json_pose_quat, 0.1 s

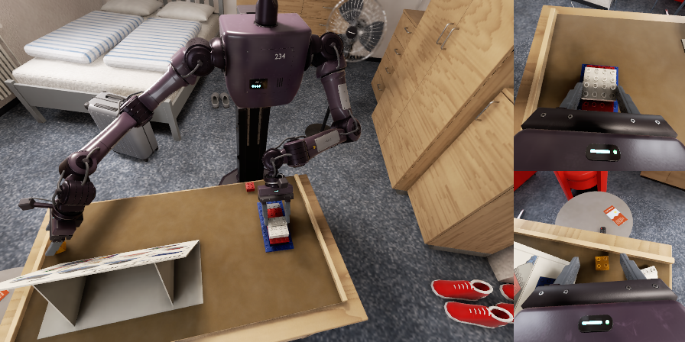R 486 -730 80, 20 -65 -73, -96 -29 0, 76. L 538 -42 71, 67 -3 -74, -5 -100 0, 62. Base. Camera 888 -215 781, -62 16 -77, 20 98 5
{"right": {"position": [0.486, -0.730, 0.080], "rotation": [0.218, 0.748, -0.554, 0.295], "gripper": 0.076}, "left": {"position": [0.538, -0.042, 0.071], "rotation": [0.007, 0.933, -0.022, 0.360], "gripper": 0.062}, "base": [0.000, 0.000, 0.000]}

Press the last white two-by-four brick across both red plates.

{"left": {"position": [0.537, -0.042, 0.064], "rotation": [0.009, 0.935, -0.021, 0.354], "gripper": 0.052}}
